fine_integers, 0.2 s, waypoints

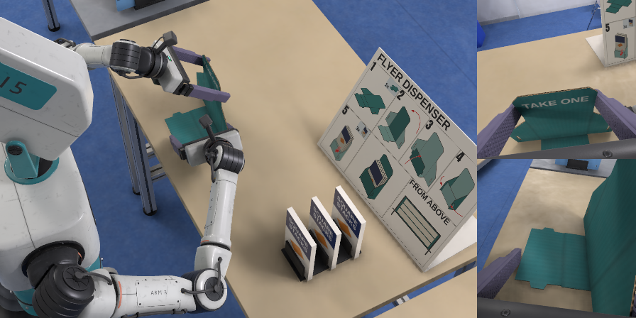R 464 218 17, 0 82 -57, 100 0 0, 115. L 526 247 160, 78 1 -63, 1 -100 0, 115. Base. Camera 99 -971 1573, 22 55 -80, 92 -39 -1
46372,21799,1680,-16427,-16390,-8618,11486,52568,24683,15973,-28302,-96,-13550,11478,0,0,0

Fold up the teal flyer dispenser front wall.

46482,21864,1497,-16440,-16535,-8698,10990,52662,24728,15489,-28363,-106,-13392,10947,9,-1,0
